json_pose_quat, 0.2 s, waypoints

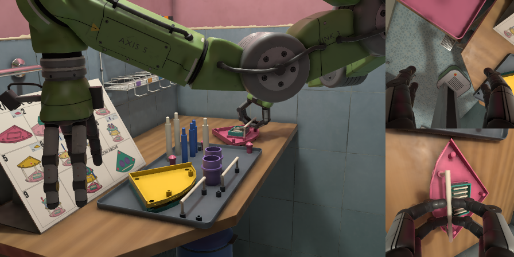R 542 -387 54, 38 9 -92, 89 21 39, 5, tips 18 -11 130, 18 10 131, -18 10 131, -18 -11 131. L 330 451 197, 0 0 -100, 71 -70 0, 126, tips 18 74 147, 18 -74 147, -18 -74 147, -18 74 147. Base. Camera -141 731 409, 63 -73 -27, -77 -64 -4
{"right": {"position": [0.542, -0.387, 0.054], "rotation": [0.124, 0.607, 0.768, 0.159], "gripper": 0.005, "thumb": [0.018, -0.011, 0.130], "index": [0.018, 0.010, 0.131], "middle": [-0.018, 0.010, 0.131], "ring": [-0.018, -0.011, 0.131]}, "left": {"position": [0.330, 0.451, 0.197], "rotation": [0.001, 0.922, 0.388, 0.001], "gripper": 0.126, "thumb": [0.018, 0.074, 0.147], "index": [0.018, -0.074, 0.147], "middle": [-0.018, -0.074, 0.147], "ring": [-0.018, 0.074, 0.147]}, "base": [0.000, 0.000, 0.000]}

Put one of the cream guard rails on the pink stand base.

{"right": {"position": [0.542, -0.387, 0.049], "gripper": 0.003, "thumb": [0.018, -0.010, 0.130], "index": [0.018, 0.008, 0.129], "middle": [-0.018, 0.008, 0.129], "ring": [-0.018, -0.008, 0.129]}}
